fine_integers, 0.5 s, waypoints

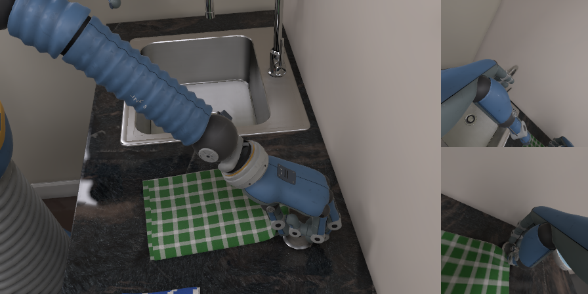R 921 -426 945, 6 -1 -100, 98 -20 6, 30, tips 26 47 198, 42 103 200, 11 103 200, -19 64 106. L 631 76 1267, 62 -68 -39, -73 -69 3, 154, tips 26 17 196, 37 -167 199, 7 -168 200, -22 -169 194. Camera 744 -1052 1789, 3 73 -69, 100 -8 -5
92096,-42618,94463,23947,19593,557,2984,2640,4724,19794,4177,10265,19976,1108,10331,19975,-1854,6448,10637,63085,7608,126687,21168,-8925,13816,15360,2641,1728,19639,3710,-16702,19851,702,-16764,19956,-2208,-16858,19365

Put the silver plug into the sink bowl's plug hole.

92062,-42591,94287,23931,19578,583,3081,2618,4737,19795,4179,10229,19976,1103,10314,19907,-1855,6475,10627,63027,7605,126726,21161,-8925,13831,15360,2641,1727,19639,3710,-16702,19851,702,-16764,19956,-2208,-16858,19365
